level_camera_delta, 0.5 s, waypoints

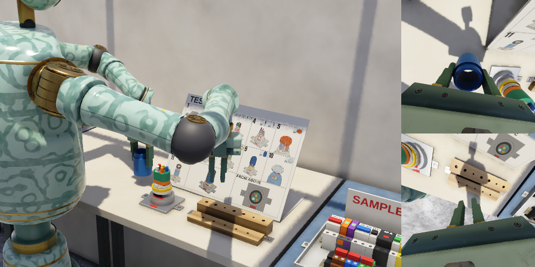R 54 593 1185, -1 100 0, 100 1 4, 17. L -172 667 1445, 0 100 0, 74 0 -68, 58. Base. Camera 748, 1 37 93, 100 -2 0

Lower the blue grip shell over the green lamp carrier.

R500500500 L536408436499498500490 B500500500
